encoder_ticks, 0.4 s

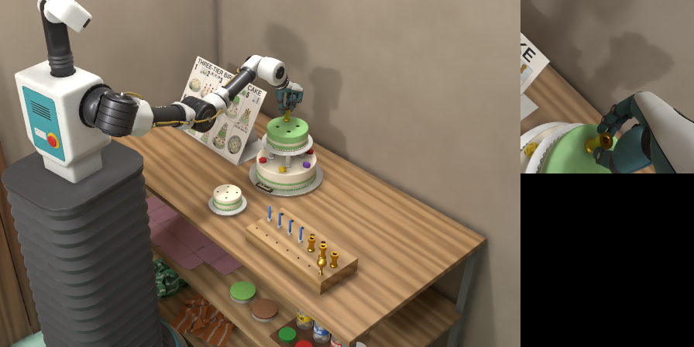R joints 61 0 45 -1 -69 0, 722 -239 265, 0 -2 -100, 100 -1 0, 18, tips 15 28 124, 24 60 126, 6 62 125, -10 41 60, -22 41 54. Torso joints 446. Base. Camera -1005 -1460 1443, 65 50 -57, 61 -79 0
2746,2053,2557,2038,1267,2045,18,15,28,124,24,60,126,6,62,125,-10,41,60,-22,41,54,446,0,0,2048

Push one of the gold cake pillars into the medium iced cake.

2743,2052,2554,2037,1274,2046,3,16,32,124,24,58,125,6,60,125,-11,41,60,-21,41,55,446,0,0,2048
